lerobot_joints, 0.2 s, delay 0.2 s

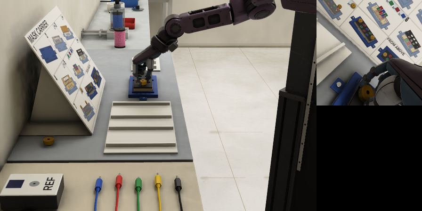R joints -52 18 52 101 47 -40 2, 97 -527 47, 0 0 -100, 71 -71 0, 4, tips 1 27 105, 25 50 105, 5 37 61, -8 35 55, -18 33 50. Torso joints 833. Base. Camera 1046 427 522, -67 -63 -38, -69 73 1
{"j1.pos": -51.8, "j2.pos": 17.7, "j3.pos": 51.5, "j4.pos": 101.0, "j5.pos": 47.4, "j6.pos": -40.0, "j7.pos": 1.9, "grip.pos": 5, "thumb_x.pos": 0.6, "thumb_y.pos": 27.4, "thumb_z.pos": 104.8, "index_x.pos": 24.8, "index_y.pos": 50.0, "index_z.pos": 105.4, "middle_x.pos": 5.4, "middle_y.pos": 37.3, "middle_z.pos": 61.5, "ring_x.pos": -8.0, "ring_y.pos": 34.7, "ring_z.pos": 54.5, "little_x.pos": -17.9, "little_y.pos": 33.0, "little_z.pos": 49.7, "t1.pos": 833.0, "forward.pos": 0.0, "left.pos": 0.0, "turn_left.pos": 0.0}

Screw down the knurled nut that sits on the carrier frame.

{"j1.pos": -51.8, "j2.pos": 17.7, "j3.pos": 51.5, "j4.pos": 101.1, "j5.pos": 47.3, "j6.pos": -40.1, "j7.pos": 2.0, "grip.pos": 0, "thumb_x.pos": 13.0, "thumb_y.pos": 33.0, "thumb_z.pos": 102.4, "index_x.pos": 16.7, "index_y.pos": 45.2, "index_z.pos": 102.6, "middle_x.pos": 5.4, "middle_y.pos": 37.2, "middle_z.pos": 61.1, "ring_x.pos": -8.0, "ring_y.pos": 34.7, "ring_z.pos": 54.2, "little_x.pos": -17.7, "little_y.pos": 33.0, "little_z.pos": 49.4, "t1.pos": 833.0, "forward.pos": 0.0, "left.pos": 0.0, "turn_left.pos": 0.0}
